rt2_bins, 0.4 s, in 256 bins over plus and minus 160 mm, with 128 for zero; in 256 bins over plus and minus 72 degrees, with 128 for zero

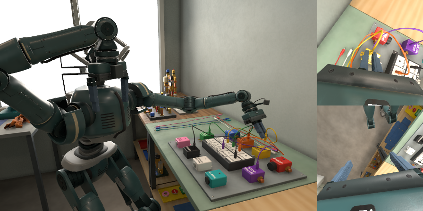R 300 -189 367, 0 0 -100, 0 100 0, 110. L 675 388 115, 55 -27 -79, -43 -90 1, 10. Base. Camera 750 -601 519, -54 80 -27, 83 55 -3

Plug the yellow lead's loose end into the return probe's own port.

0 128 128 128 128 128 128 0 128 128 118 128 128 128 255 128 128 128
